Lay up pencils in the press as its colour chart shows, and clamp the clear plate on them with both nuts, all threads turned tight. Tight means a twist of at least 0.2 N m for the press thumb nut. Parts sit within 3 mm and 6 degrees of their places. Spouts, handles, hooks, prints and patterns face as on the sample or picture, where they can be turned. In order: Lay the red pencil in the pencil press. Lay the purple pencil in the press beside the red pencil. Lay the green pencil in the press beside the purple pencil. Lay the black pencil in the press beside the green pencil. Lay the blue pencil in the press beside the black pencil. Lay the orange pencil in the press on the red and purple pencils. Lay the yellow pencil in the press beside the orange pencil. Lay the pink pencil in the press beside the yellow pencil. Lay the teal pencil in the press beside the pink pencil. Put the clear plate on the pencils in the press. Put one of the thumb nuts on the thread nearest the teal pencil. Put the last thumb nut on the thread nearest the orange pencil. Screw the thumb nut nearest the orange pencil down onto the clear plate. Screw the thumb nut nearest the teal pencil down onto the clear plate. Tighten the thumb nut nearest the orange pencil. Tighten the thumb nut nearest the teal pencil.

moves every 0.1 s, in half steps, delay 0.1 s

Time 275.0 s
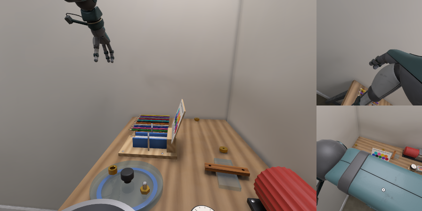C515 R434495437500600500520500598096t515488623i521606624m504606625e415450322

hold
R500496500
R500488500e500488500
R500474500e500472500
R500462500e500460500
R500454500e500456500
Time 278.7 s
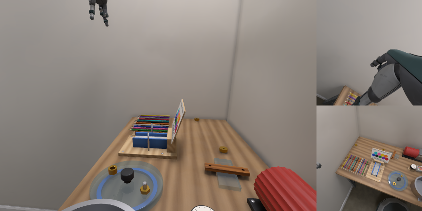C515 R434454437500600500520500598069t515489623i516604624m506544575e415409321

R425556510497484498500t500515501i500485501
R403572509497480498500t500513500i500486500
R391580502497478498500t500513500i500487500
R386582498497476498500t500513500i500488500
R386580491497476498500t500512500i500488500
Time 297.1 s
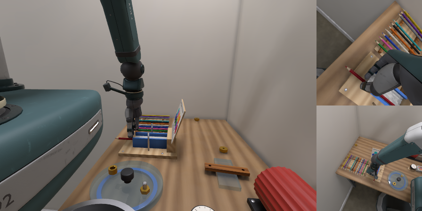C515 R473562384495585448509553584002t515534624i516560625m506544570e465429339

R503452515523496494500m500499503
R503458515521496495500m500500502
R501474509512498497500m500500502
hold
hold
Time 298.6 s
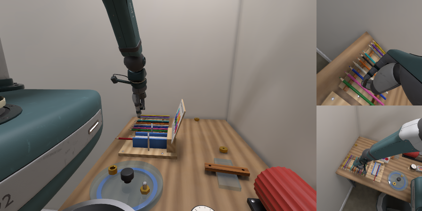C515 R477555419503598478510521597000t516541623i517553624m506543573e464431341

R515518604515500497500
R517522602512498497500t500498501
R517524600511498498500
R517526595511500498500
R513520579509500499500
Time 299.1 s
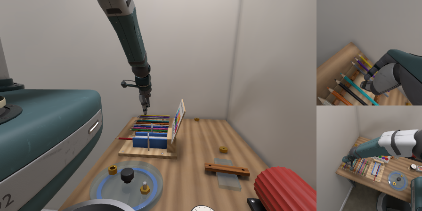C515 R481560446506599489509511599000t515536624i516557625m506543574e466450352

R510514556507500500500
R506508530
hold
hold
hold
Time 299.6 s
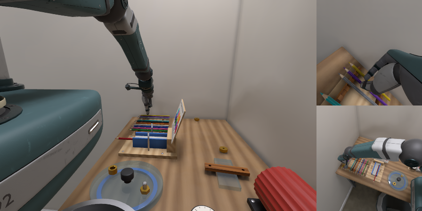C515 R483563456506599492510507599000t515537624i516557625m506543574e466463357

R500510500
R499522503
R501524502
R499520498
R501514497
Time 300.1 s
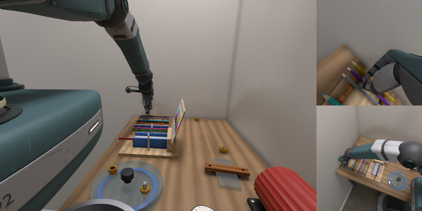C515 R483567457506600492510507599000t515537624i516557625m506543574e466466358

R499512498
hold
R500502500500500500500
Ri500501501
hold
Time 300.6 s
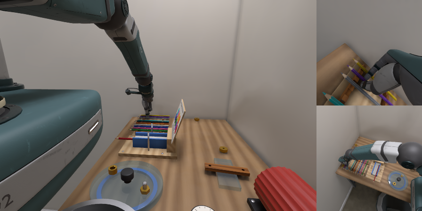C515 R483569457506600492510507599000t515536624i516557625m506543574e467467358

Rt500499500
Rt500503499i500497499m500500499
Rm500500498
Rm500500497
hold
Rm500500498
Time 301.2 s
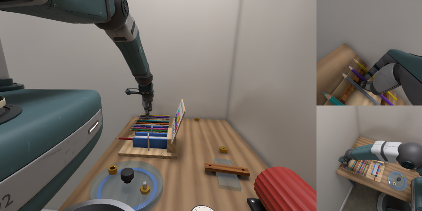C515 R483569457506600492510507599000t515537624i516556625m506544572e467467358

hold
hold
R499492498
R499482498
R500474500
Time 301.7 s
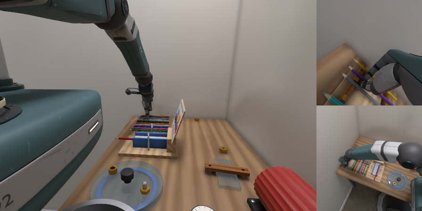C515 R483568457506600492510507599000t515537624i516556625m506544571e467467358

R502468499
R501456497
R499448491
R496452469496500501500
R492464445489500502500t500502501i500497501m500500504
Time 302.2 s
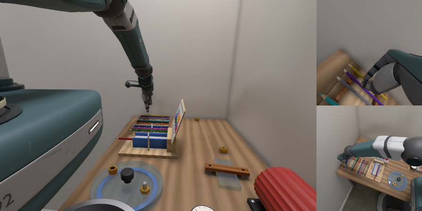C515 R483559456506600492510507599000t515539623i516555625m506544570e466459356

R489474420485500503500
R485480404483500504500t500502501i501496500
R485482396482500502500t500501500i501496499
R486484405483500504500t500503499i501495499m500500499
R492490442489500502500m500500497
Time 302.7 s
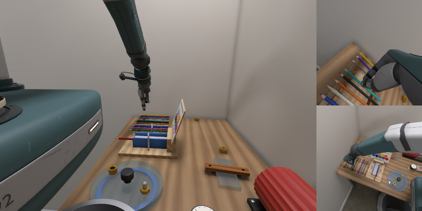C515 R480551435504598481509518598000t515540625i517552626m506544574e465440347

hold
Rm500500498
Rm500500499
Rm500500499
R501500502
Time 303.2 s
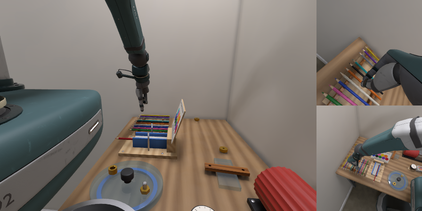C515 R479550427503597477509523597000t515540625i517551626m506544571e465436345

R503510522504500499500t500502499i500498499
R506520547509500499500t500499500i499502500m500500502
R509530566511500498500t500497500i499506500m500500504
R511534577513500498500t500497500
R511536580513500498500
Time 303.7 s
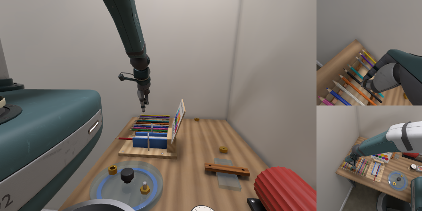C515 R480554436504598481509518598000t515539625i516554626m506544573e465443349

R511534580513500498500
R509530569512500497500t500499500
R506524552511500498500
R503512529
R502504511504500499500
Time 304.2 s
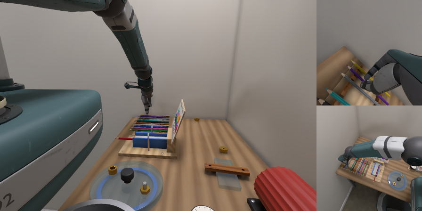C515 R483562455506599491510509599000t515536624i516557626m506544574e466461357

hold
hold
R500510500500502500500
R500522500499504503500
R500524500
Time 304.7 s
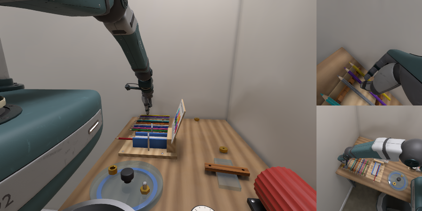C515 R483564457506600492510507599000t515536624i516557626m506544574e466463357

R501520497
R501514497
R500510500
R500506500
hold
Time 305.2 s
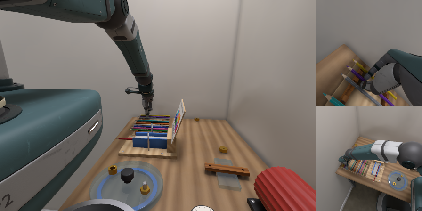C515 R483568457505600492511507599000t515536624i516557626m506544574e467467358

hold
hold
Rt500502499i500497499m500500499
Rm500500497
hold
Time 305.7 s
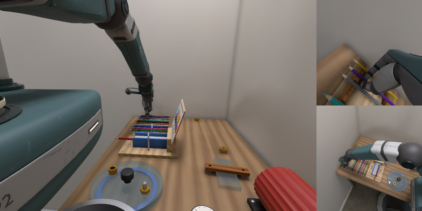C515 R483569457505600492511507599000t515537624i516557625m506544574e467467358

Rm500500497
hold
hold
hold
R500492500
R500482500
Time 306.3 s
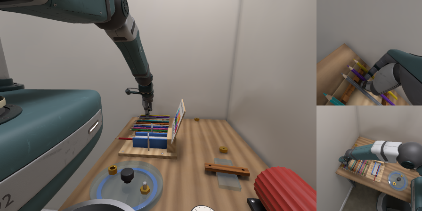C515 R483569456505600492511507599000t515537624i516557625m506544571e467467358

R500472500
R499468498
R501456497
R499448491
R496452469496500501500
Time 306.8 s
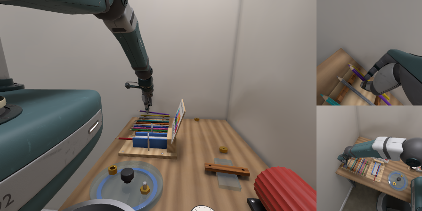C515 R483560456505600492511507599000t515537624i516557625m506544571e466462357

R492464445491500501500
R489474420487500502500
R486480405482500502500
R485482396481498504500
R485482396482498502500
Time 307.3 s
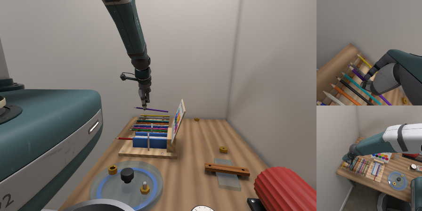C515 R480552438503598483511517598000t515537624i516557625m506544571e465444350

R485482396482498502500
R485482396481500504500
R483484398481500504500
R484486399481498504500
R484492406475500505500
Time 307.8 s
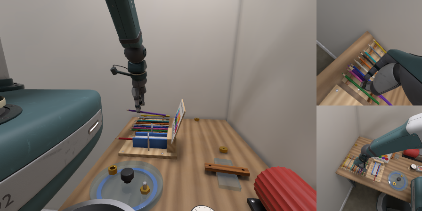C515 R476547410501595468509532594000t515537624i516557625m506544571e463428338

R486498415470502506500
R488508429473502506500
R490518439479500505500
R493524447487500502500
R494524456491500501500
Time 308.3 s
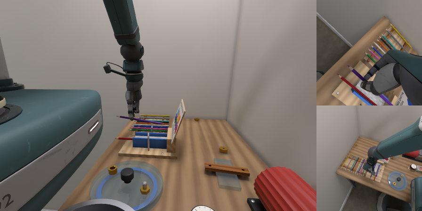C515 R472549389497586449508551586000t515537624i516557625m506544571e463423333

R495516472
hold
hold
hold
R503516501
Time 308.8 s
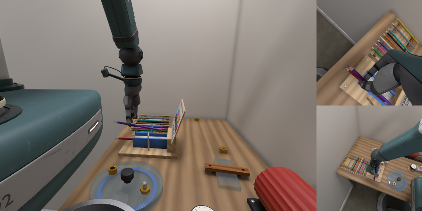C515 R472551384496585447508553584000t515537624i516557625m506544571e463423333

R504534502500498500500
R504540502500496500500
R502536503
R501530502
R502524499
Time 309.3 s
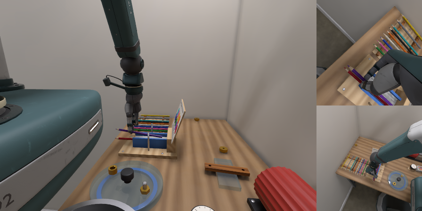C515 R472560385497585447506553584000t515537624i516557625m506544571e464427337

R502518499500504500500
R502514499500508500500
R500508500
hold
hold
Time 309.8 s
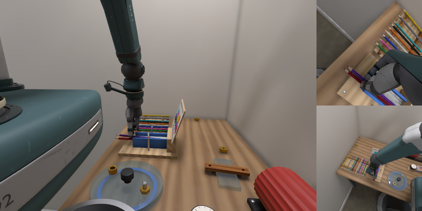C515 R473563385495585447509553584000t515537624i516557625m506544571e465430340

hold
Rt500501500i500499500
Rt499500500i500499500
Rt500498500i500502500
Rt500498500
Ri500502500
Ri499502500m500500501
